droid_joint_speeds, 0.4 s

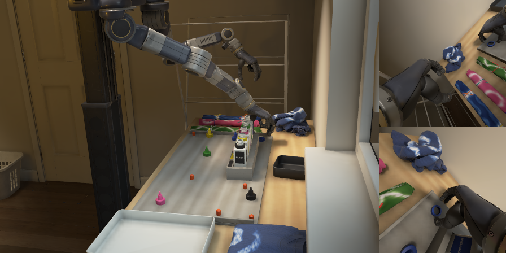R joints -27 61 -103 29 43 -39 75, 543 168 47, 0 -1 -100, 97 26 0, 50, tips 15 14 125, 24 79 125, 6 80 125, -10 40 65, -21 39 60. L joints 87 50 -69 84 67 -70 -32, 464 459 227, 0 0 -100, -97 26 0, 60, tips 15 -9 124, 24 -84 125, 7 -84 125, -10 -40 66, -22 -39 60. Torso joints 735. Base. Camera 652 -1601 674, -22 92 -32, 97 22 -5

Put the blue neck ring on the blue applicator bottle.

[-0.15, -0.11, 0.07, -0.31, 0.04, 0.18, -0.07, 0.62, 0.000, 0.017, -0.002, 0.000, -0.017, 0.000, 0.000, -0.019, 0.000, 0.000, 0.000, 0.000, 0.000, 0.000, 0.000, 0.00, 0.00, 0.00, 0.00, 0.00, 0.00, 0.00, 0.37, 0.000, 0.000, 0.000, 0.000, 0.000, 0.000, 0.000, 0.000, 0.000, 0.000, 0.000, 0.000, 0.000, 0.000, 0.000, 0.000, 0.000, 0.000, 0.000]
